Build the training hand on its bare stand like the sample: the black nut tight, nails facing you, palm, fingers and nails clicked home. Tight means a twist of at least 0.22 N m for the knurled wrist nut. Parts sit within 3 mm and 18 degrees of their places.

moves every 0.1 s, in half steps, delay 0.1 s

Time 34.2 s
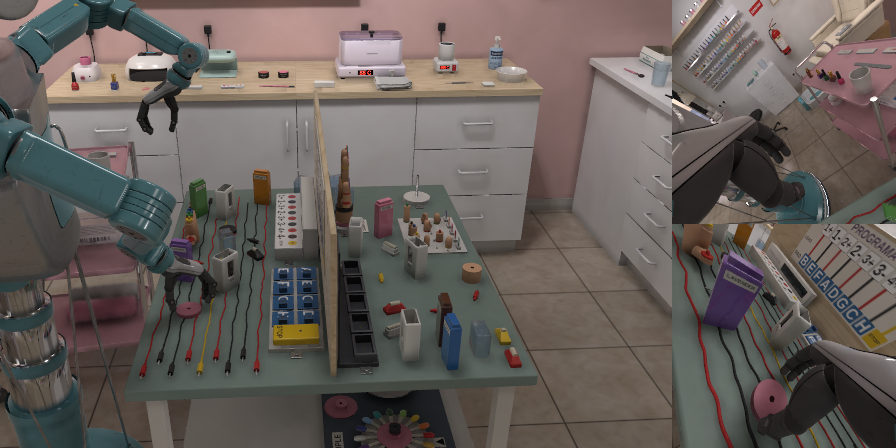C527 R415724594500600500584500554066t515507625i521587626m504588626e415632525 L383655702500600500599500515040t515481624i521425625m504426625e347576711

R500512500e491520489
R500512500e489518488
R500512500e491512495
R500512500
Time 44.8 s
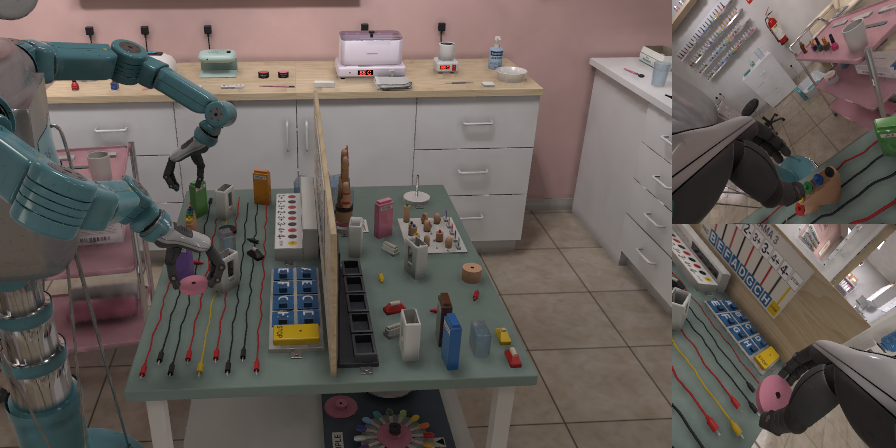C527 R430680546500600500597500525049t515512625i521576625m504576625e401602473 L401690684500600500599500514040t515481624i521425625m504426625e366610701

L500550500
L500526500
hold
L500500500
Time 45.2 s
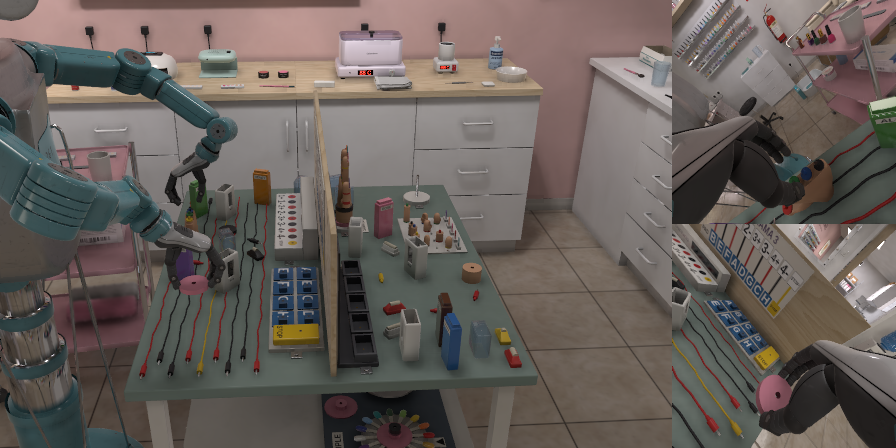C527 R430680546500600500597500525049t516512625i521576625m504576625e401602473 L401699684500600500599500514040t515481624i521425625m504426625e368615698

hold
hold
L498514496
L498528493501500501500
L497540495
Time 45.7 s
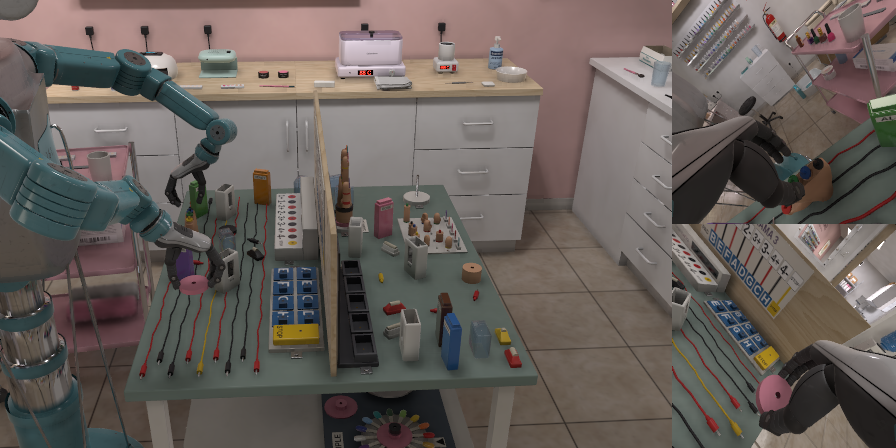C527 R430680546500600500597500525049t515512625i521576625m504576625e401602473 L401701684500600500599500514040t515481624i521425625m504426625e368616697

L498544496
L499544499
L500538500
L499530501
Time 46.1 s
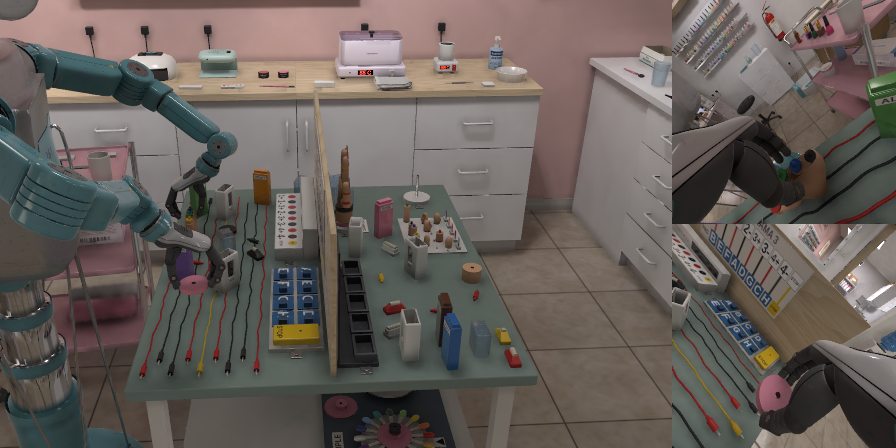C527 R430680546500600500597500525049t515512625i521576625m504576625e401602473 L400710683499600500599501514040t515481624i521425625m504426625e370621694

L500520500
L500510500
hold
hold
